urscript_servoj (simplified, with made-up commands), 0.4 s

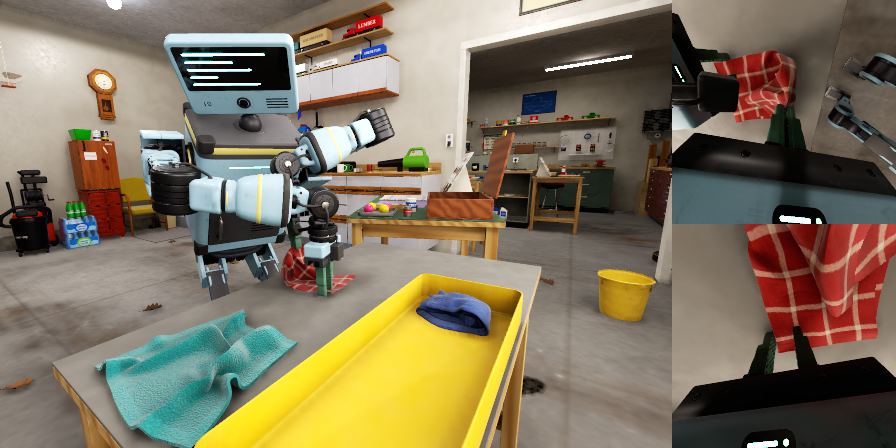R joints 114 6 -93 76 83 -83 -145, 537 25 13, -3 3 -100, -57 82 4, 26. L joints 142 12 -109 117 92 -73 23, 407 15 97, 13 5 -99, -97 -18 -14, 2. Torso joints 295. Base. Camera 1165 -348 302, -83 54 -18, 55 84 -2
right: servoj([1.9885, 0.1091, -1.6180, 1.3183, 1.4535, -1.4408, -2.5330])
right: rq_move(196)
left: servoj([2.4730, 0.2111, -1.9087, 2.0370, 1.6060, -1.2748, 0.4003])
left: rq_move(251)
set_torso([0.295])
set_base([0.000, 0.000, 0.0000])

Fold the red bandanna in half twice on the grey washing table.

right: servoj([1.9814, 0.0969, -1.6191, 1.3210, 1.4485, -1.4371, -2.5165])
right: rq_move(235)
left: servoj([2.4731, 0.2118, -1.9087, 2.0364, 1.6063, -1.2748, 0.3995])
set_base([0.000, 0.000, -0.0002])
